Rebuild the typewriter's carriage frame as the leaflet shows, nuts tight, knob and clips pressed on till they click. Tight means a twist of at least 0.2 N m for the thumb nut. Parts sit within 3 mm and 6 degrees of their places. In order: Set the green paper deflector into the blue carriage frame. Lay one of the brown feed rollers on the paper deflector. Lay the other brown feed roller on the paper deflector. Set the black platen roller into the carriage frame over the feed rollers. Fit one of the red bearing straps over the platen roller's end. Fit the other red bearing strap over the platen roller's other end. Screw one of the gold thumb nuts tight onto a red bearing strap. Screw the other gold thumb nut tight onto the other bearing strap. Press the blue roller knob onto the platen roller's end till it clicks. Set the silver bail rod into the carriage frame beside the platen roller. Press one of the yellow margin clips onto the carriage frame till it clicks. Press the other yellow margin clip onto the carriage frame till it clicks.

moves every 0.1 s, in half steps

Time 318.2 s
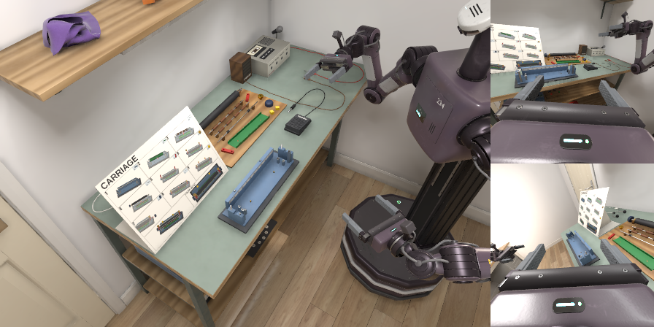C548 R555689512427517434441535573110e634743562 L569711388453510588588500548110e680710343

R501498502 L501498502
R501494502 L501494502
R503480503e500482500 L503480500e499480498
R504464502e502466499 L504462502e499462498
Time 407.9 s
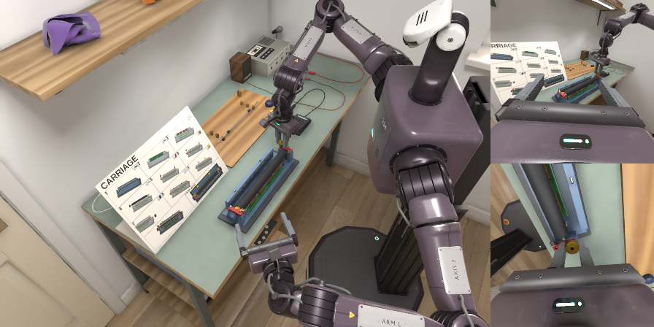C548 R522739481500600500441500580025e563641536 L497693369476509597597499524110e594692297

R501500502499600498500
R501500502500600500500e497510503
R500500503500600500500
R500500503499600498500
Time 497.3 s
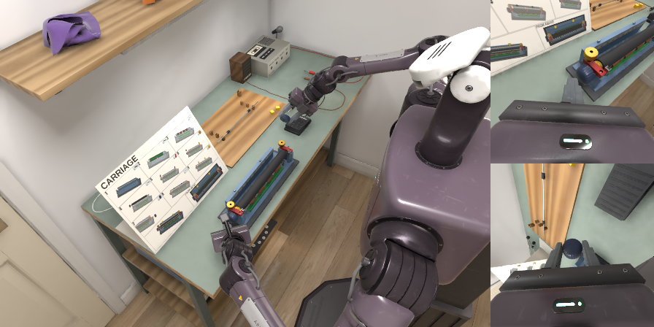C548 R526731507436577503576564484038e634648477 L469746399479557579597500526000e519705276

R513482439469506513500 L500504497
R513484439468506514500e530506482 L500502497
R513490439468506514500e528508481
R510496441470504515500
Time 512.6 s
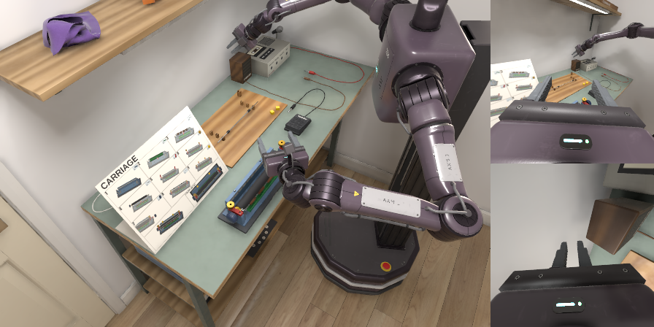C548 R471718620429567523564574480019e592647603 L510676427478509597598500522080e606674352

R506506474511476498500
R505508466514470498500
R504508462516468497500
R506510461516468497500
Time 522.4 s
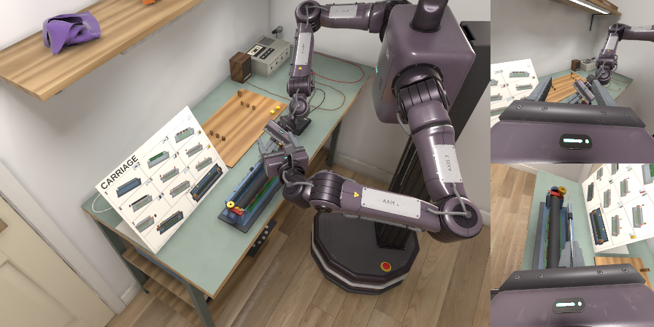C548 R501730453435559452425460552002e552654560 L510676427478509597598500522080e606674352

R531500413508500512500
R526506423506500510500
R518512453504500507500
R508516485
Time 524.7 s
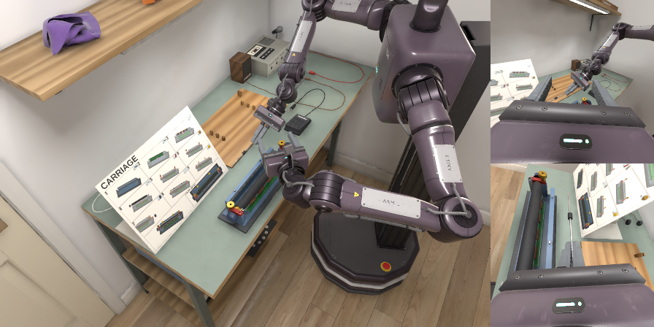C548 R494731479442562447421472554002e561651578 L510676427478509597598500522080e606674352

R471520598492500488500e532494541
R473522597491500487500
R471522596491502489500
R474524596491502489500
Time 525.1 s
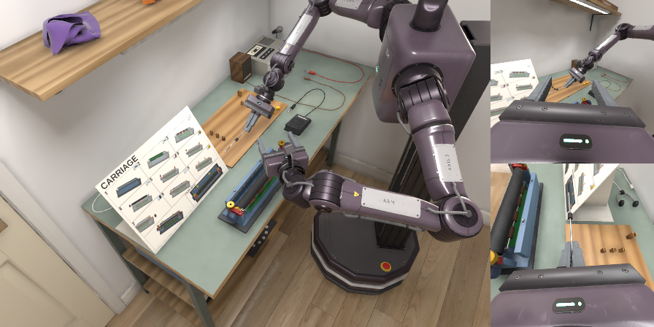C548 R488736498447563443419483556002e568651587 L510676427478509597598500522080e606674352

R475522597492500488500
R473520597492500488500
R473522594492500488500
R476526589494500490500
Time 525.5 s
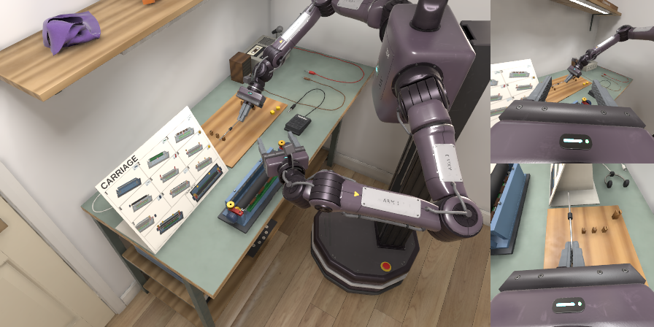C548 R481742522454564439418495557002e572653590 L510676427478509597598500522080e606674352

R484538564495500494500
R490548538496500495500
R497540515
R501524504
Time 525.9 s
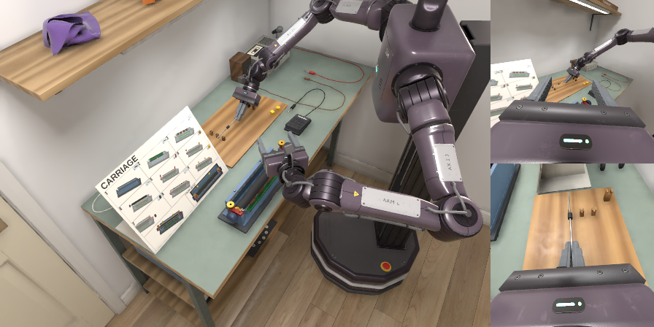C548 R478751532457564437418500557002e570659587 L510676427478509597598500522080e606674352

R503514500
R503508500
hold
R503500500
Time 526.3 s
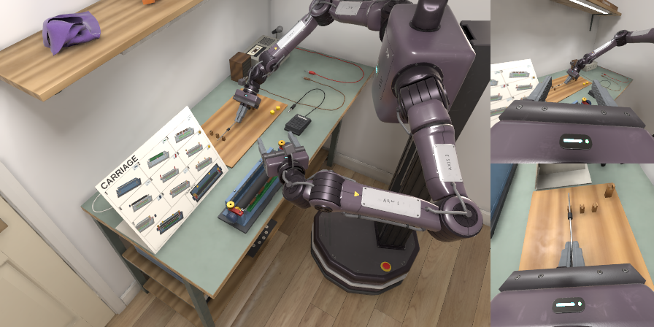C548 R478753532456564437418500557002e570661586 L510676427478509597598500522080e606674352

hold
hold
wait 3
R503506500
R503512500498500501500
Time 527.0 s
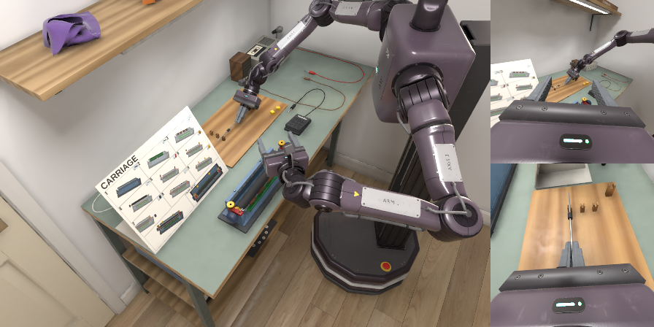C548 R478755532456564437418500557002e570661586 L510676427478509597598500522080e606674352

R503512500
R504510502
R504506502
R503502500
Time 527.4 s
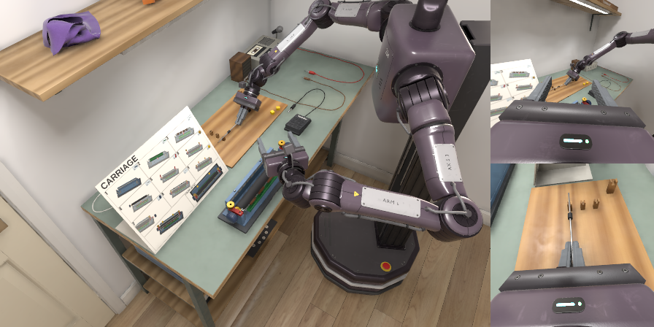C548 R478756532456564437418500557003e569663585 L510676427478509597598500522080e606674352

hold
hold
R503500500500500500510
hold
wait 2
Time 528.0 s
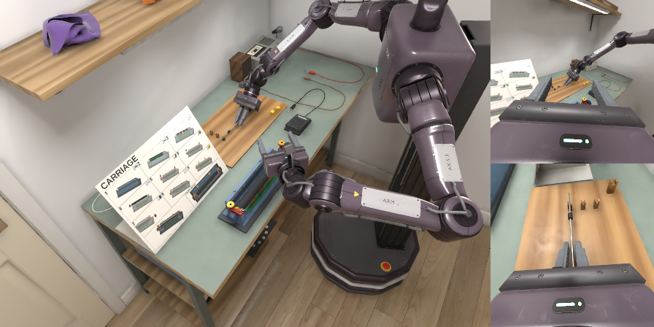C548 R478756532456564436418500557013e569663585 L510676427478509597598500522080e606674352

hold
hold
R503496503
R505490506
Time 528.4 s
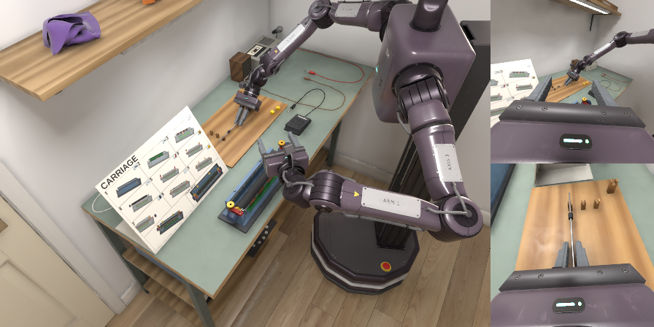C548 R478756532456564437418500557013e570663585 L510676427478509597598500522080e606674352

R506484508
R506482508502500499500
R507486505
hold
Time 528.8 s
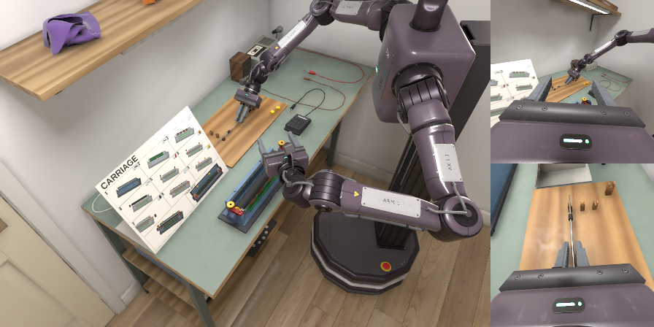C548 R479753533457565437418500557013e571660587 L510676427478509597598500522080e606674352

hold
R501498502500500500487
hold
hold
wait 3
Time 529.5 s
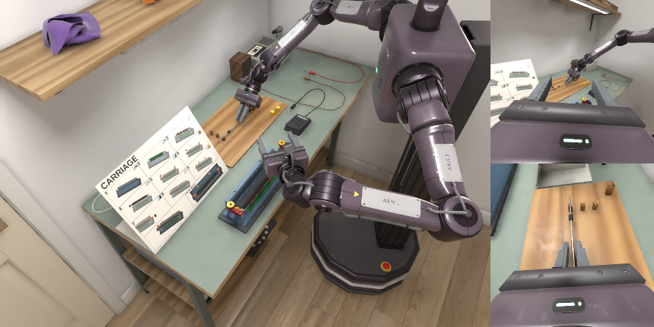C548 R479753533457565437418500557013e571660587 L510676427478509597598500522080e606674352

hold
hold
hold
hold
R501488502
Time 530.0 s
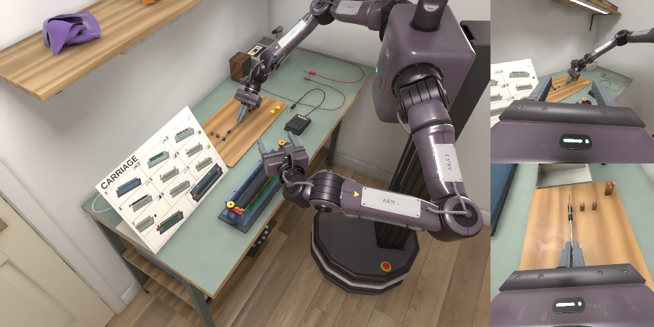C548 R479753533457565437418500557003e571660587 L510676427478509597598500522080e606674352

R502472499
R505448490500500503500e503466510
R509434477501500504500
R517442449505500506500
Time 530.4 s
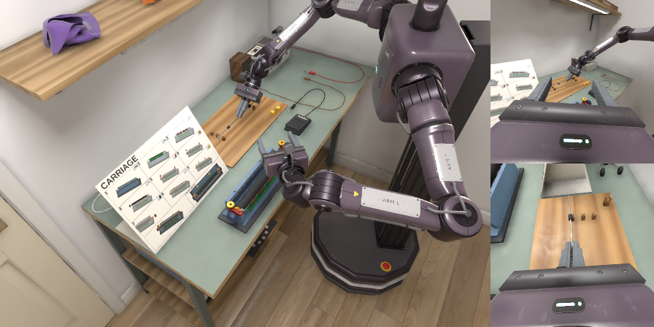C548 R480743531455564438418498557003e572653590 L510676427478509597598500522080e606674352

R524460424506500508500
R525472413506500510500
R526474410508500512500
R528476410508500512500
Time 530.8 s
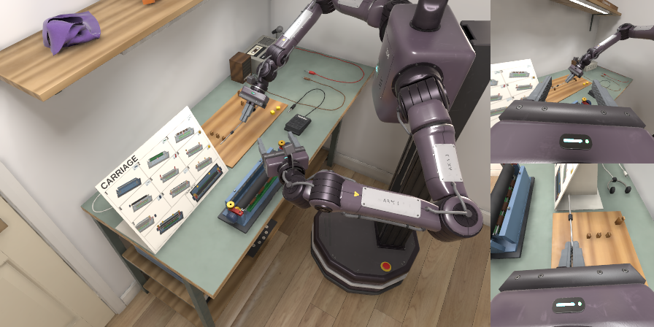C548 R484737515452564441418491557003e572650590 L510676427478509597598500522080e606674352

R528478410506498510500
R528482410506500510500
R528484410508500512500e464496465
R528486410508500512500 Le496498498
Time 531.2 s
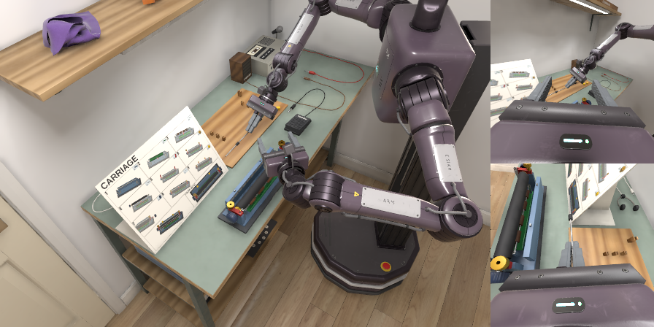C548 R491732492445563445420479556003e566649584 L510676427478509597598500522080e606675352

R528486410508500512500
R530486409508500512500
R531494410508500512500
R528492410508500512500
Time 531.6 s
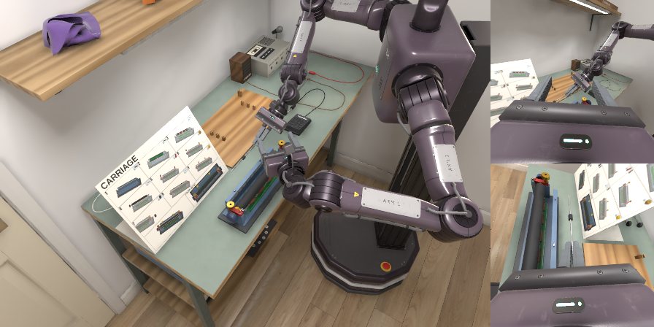C548 R497730471440561449422468554003e557650572 L510676427478509597598500522080e606674352

R528494410508500512500
R528496410506500510500
R530498409506500510500
R528502413508500512500
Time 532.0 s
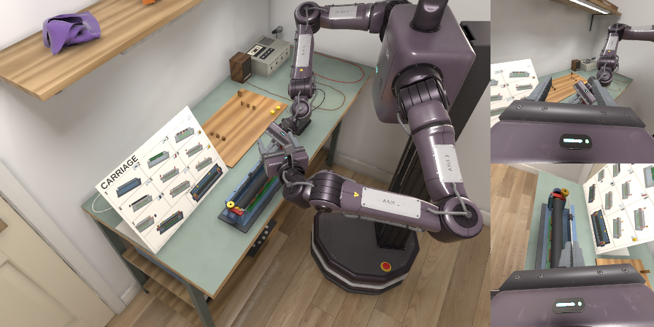C548 R502730450435559452425459552003e550655555 L510676427478509597598500522080e606674352

R526506423506500510500
R516512454
R507516486501500502500
R504514502
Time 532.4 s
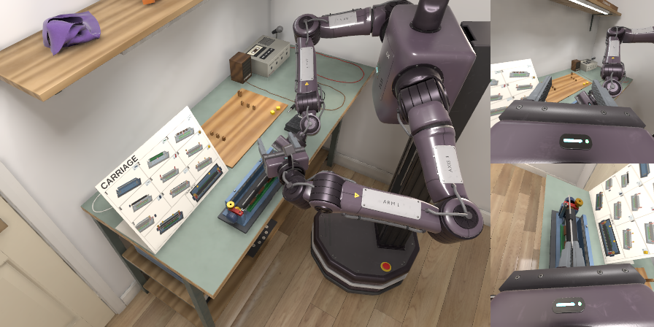C548 R506733439432557454427453550003e548659544 L510676426478509597598500522080e606674352

R503508503
hold
R501500502
hold
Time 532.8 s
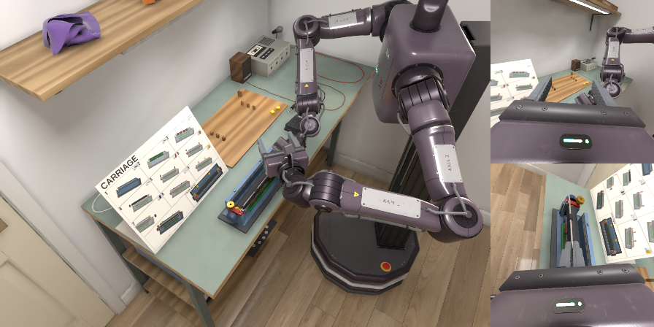C548 R506734439432557454427453550003e548659543 L510676427478509597598500522080e606674352

hold
hold
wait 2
R498516501
R496532501500498503500
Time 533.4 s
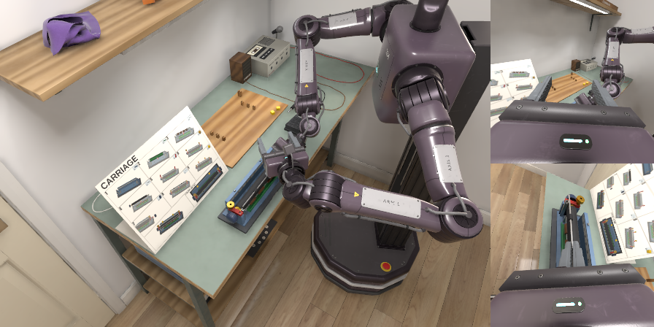C548 R505734439432557454427453550003e548660543 L510676427478509597598500522080e606674352

R500528500
R501516502500500500500
R501510502
R501502502
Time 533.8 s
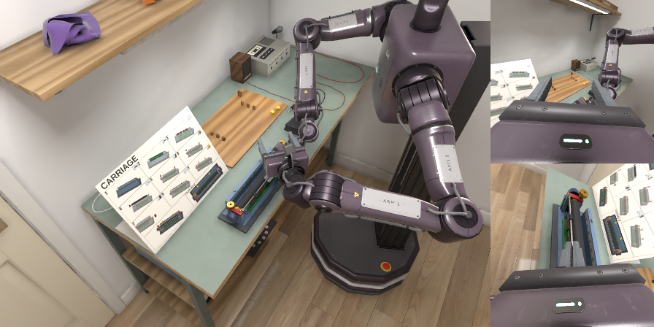C548 R505740439432557454427453550003e548661541 L510676427478509597598500522080e606674352

hold
hold
R501498502
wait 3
R501498502500500500510
hold
hold
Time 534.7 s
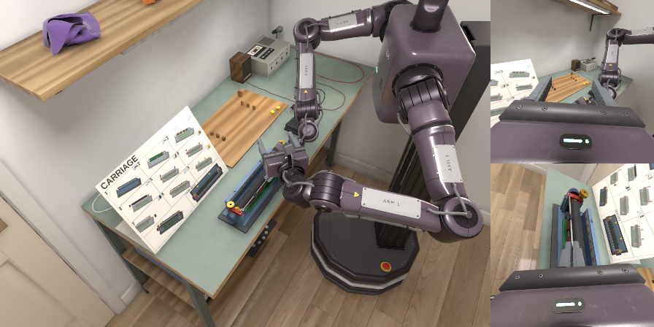C548 R505740439432557454427453550003e548661541 L510676427478509597598500522080e606674352

hold
hold
hold
R506494500
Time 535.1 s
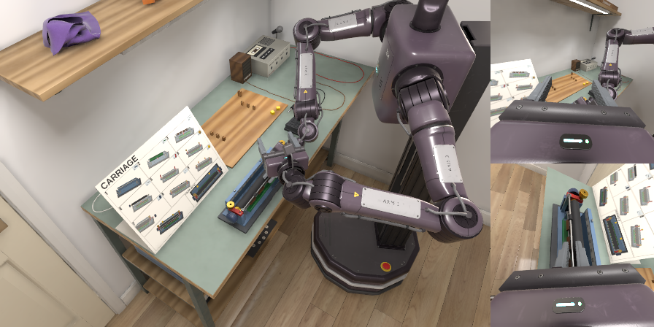C548 R505740439432557454427453550013e548661541 L510676427478509597598500522080e606674352

R509484498
R508470506500502500500
R505450530497508497500
R504448560496514495500
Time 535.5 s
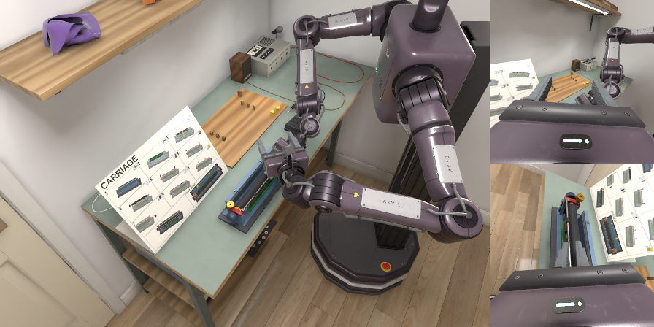C548 R506735440432557455428453551013e548659545 L510676427478509597598500522080e606674352

R507470589492520494500
R513492605489524491500
R517500609489526491500
R517502609491528489519
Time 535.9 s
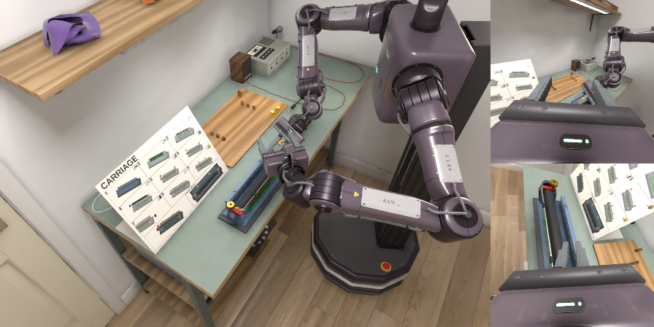C548 R508730463428559464436463567013e553657563 L510676427478509597598500522080e606674352

R516502608491528489500
R516500608491526489500
R517502609491526489500
R517502609489528491500
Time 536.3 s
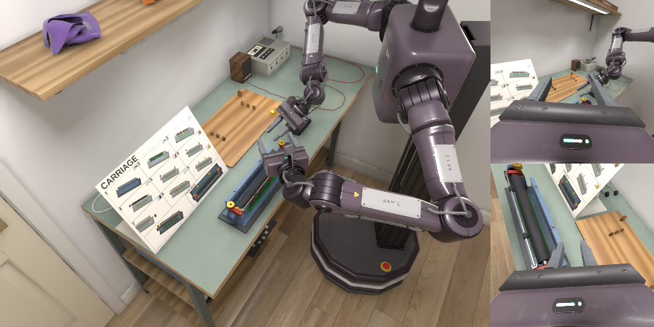C548 R511730487427563474448473581032e564657581 L510676427478509597598500522080e606674352

R517506609489528491500
R516510608491526489500
R517516606492526491500
R517524606492526491500
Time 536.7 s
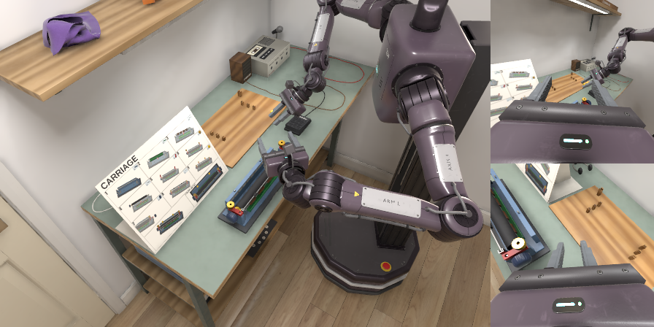C548 R515733511427567485465483592032e580655596 L510676427478509597598500522080e606674352

R517528603491526489500
R517528603491526489500e567490535
R519528605489526491500e569486531
R517528606491526492500
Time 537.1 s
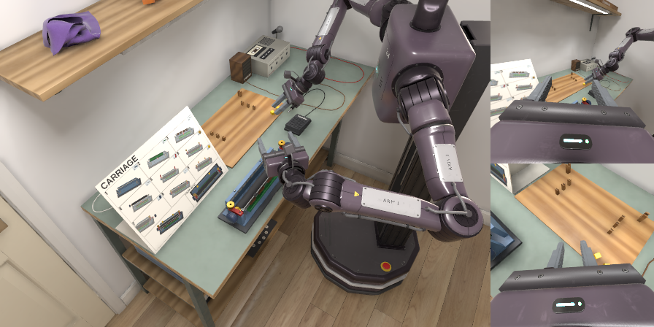C548 R518739534431572494483492598032e596653604 L510676427478509597598500522080e606674352

R519530605492526491500
R515528592492522491500
R512518566494516492500
R508510540496510495500
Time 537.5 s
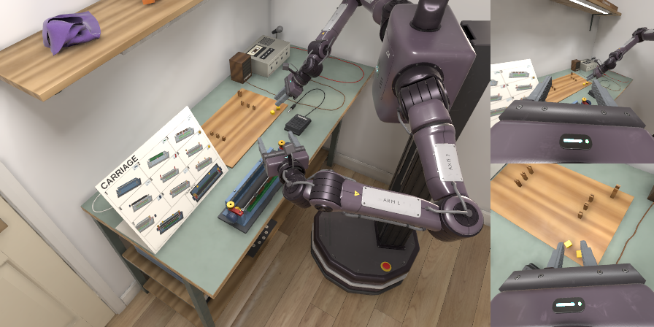C548 R521745553435576500499499600032e609653608 L510676427478509597598500522080e606674352

R505506522499506498500
R503502513500504500500
R502500506
R503500503
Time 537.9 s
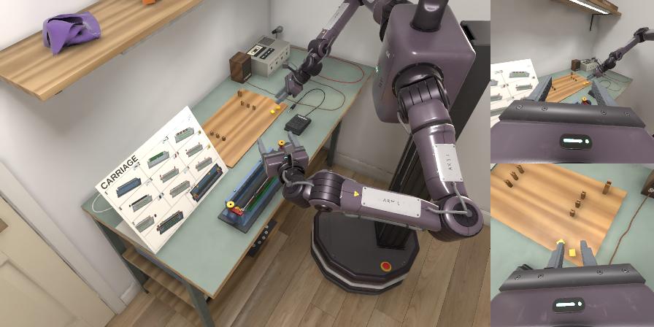C548 R522746557436577502502500600032e610652608 L510676427478509597598500522080e606674352

hold
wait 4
R502500499
hold
hold
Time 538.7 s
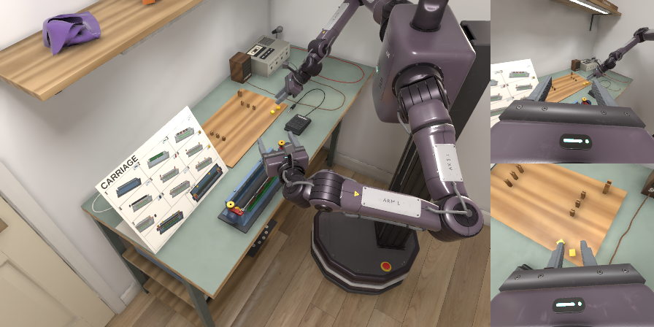C548 R522746557436577502502500600032e610653608 L510676427478509597598500522080e606674352

R503526497499494498500
R503552495499490498500
R502550496498492501500
R500534497
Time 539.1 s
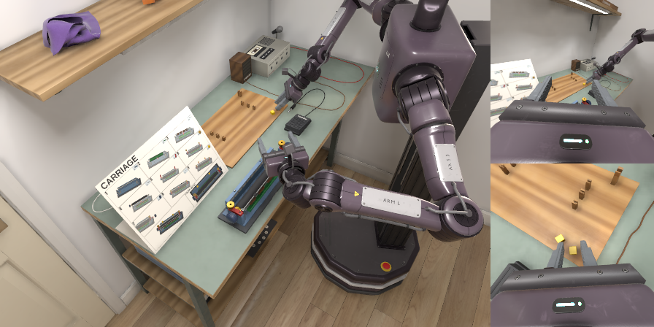C548 R522754556436577498497500600032e607655607 L510676427478509597598500522080e606674352

R504518499
hold
hold
R501498502500500500468
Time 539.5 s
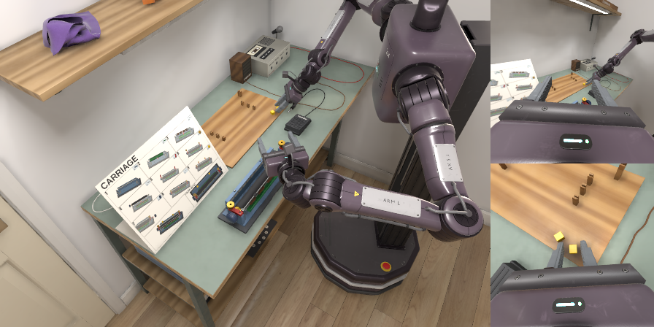C548 R522757556436577498497500600032e606656607 L510676427478509597598500522080e606674352

hold
hold
hold
hold
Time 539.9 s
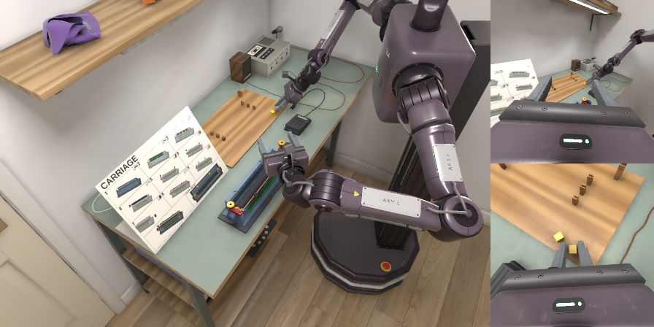C548 R522757556436577498497500600015e606656607 L510676427478509597598500522080e606674352

hold
hold
hold
R503486500
R502472499
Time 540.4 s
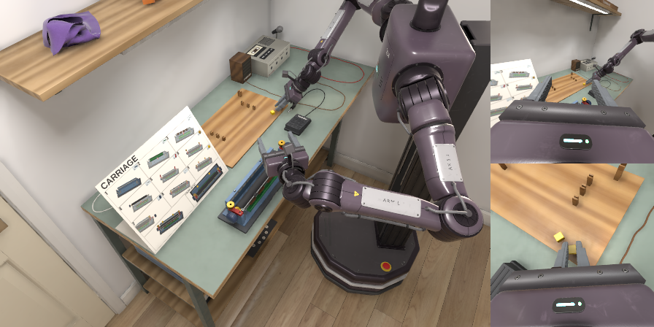C548 R522755556436577498497500600014e607656607 L510676427478509597598500522080e606674352

R498450489500496500500
R494434474500492500500
R486444444500484500500
R480464418502476499500
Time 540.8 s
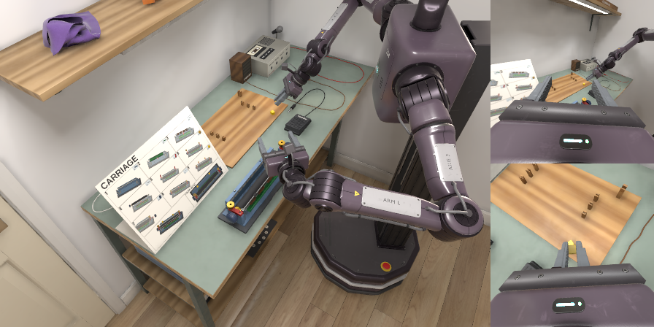C548 R520744549436577493490501600014e608653607 L510676427478509597598500522080e606674352

R475474403502472499500
R475474400500472500500e424494478
R476474402498472501500
R479474405500470500500
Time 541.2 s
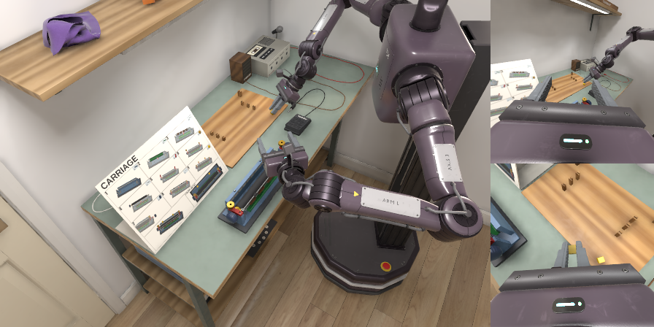C548 R514738527439577480469500595014e592652603 L510676427478509597598500522080e606674352

R481474403500470500500
R478474403500472500500
R476478402498472501500e429494450
R476482402498472501500e430492446
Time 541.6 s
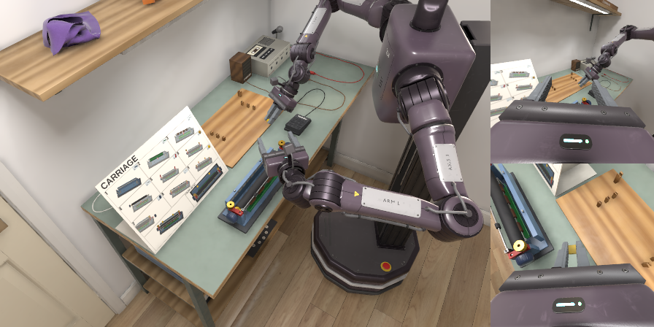C548 R509733505445577467449500586014e576652593 L510676427478509597598500522080e606674352

R478488403500470500500
R479492405500470500500
R481494403500472500500
R479496402498472501500
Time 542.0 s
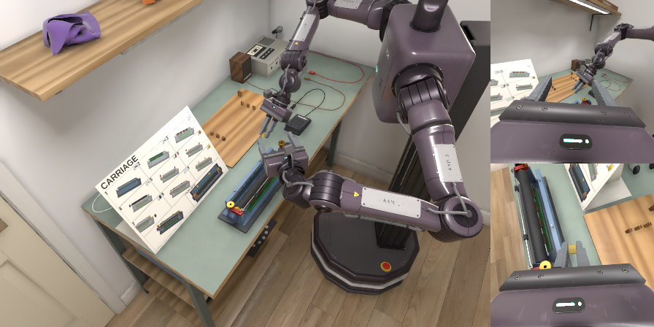C548 R503732483454577456431500572014e563652580 L510676427478509597598500522080e606674352

R479498405498472501500
R480500412500474500500
R489504441500482500500
R496508474498490501500
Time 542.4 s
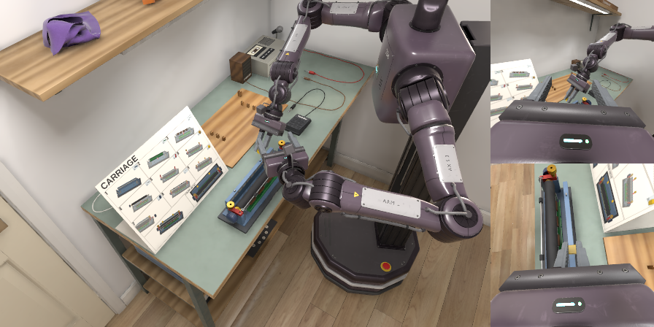C548 R499732464463577448419500558014e554653566 L510676426478509597598500522080e606674352

R500508494
R502504499
R502502499
hold
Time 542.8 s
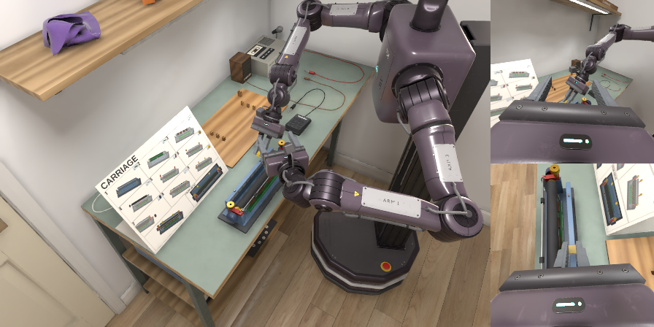C548 R498734463463577447418500557014e553654565 L510676427478509597598500522080e606674352

R503500500
hold
R503498503500498500500
R503498503e496494493
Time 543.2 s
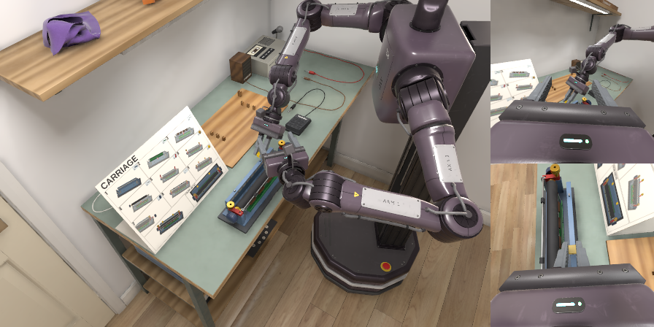C548 R498734463464577447417500556014e553654565 L510676427478509597598500522080e606674352

hold
hold
hold
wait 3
R503498503
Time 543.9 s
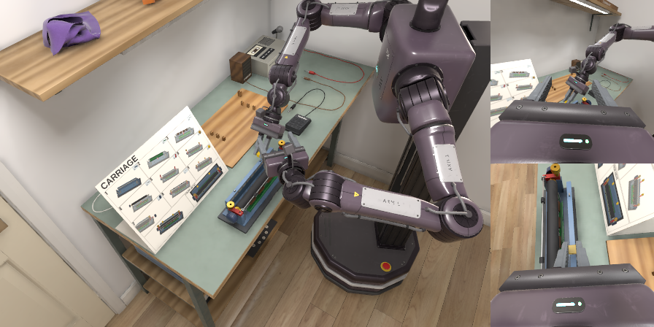C548 R498734463464577447417500556014e553653564 L510676427478509597598500522080e606674352

hold
R503498503
hold
hold
R504518502
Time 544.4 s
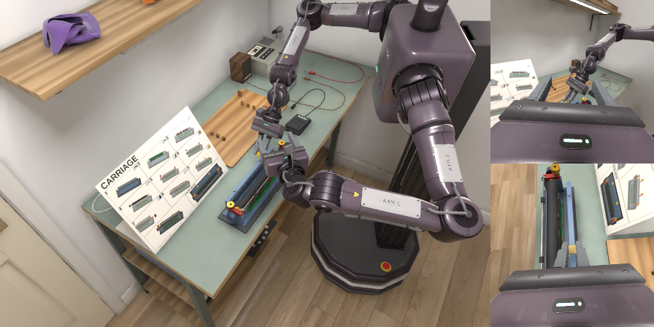C548 R499734463464577447417500556014e553653565 L510676427478509597598500522080e606674352

R507538502500502500500
R506536500
R503522503
R503510503
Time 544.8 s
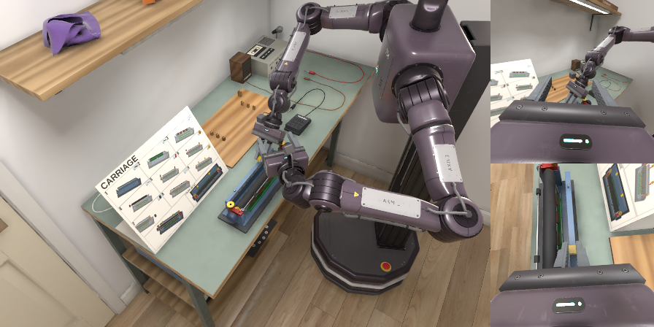C548 R499741463464577447418500557014e553657563 L510676427478509597598500522080e606674352

hold
hold
hold
R501504502
R501508502
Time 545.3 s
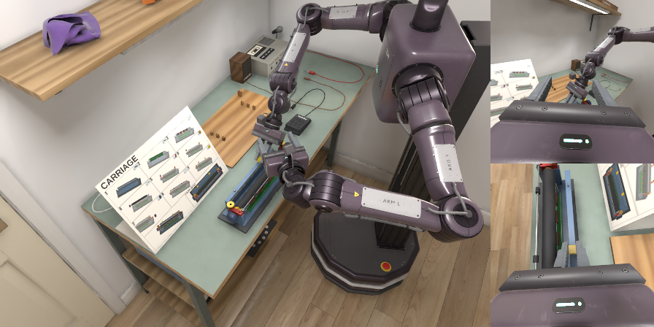C548 R499741463463576447418500557014e553658563 L510676427478509597598500522080e606674352

R504514502
R503518503
R503524503
R503528503
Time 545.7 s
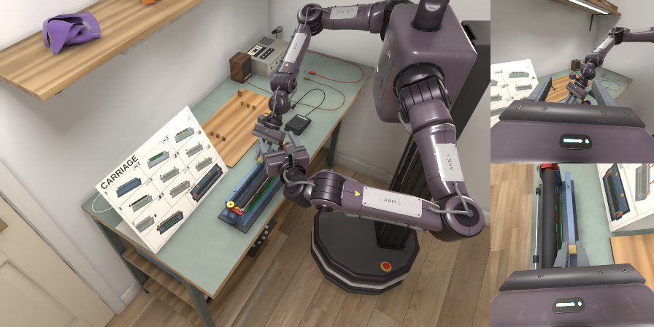C548 R499741463463576446418500557014e554658563 L511676427478509597598500522080e606673352

R503534503
R503538503
R498500501502500499500
R501500502
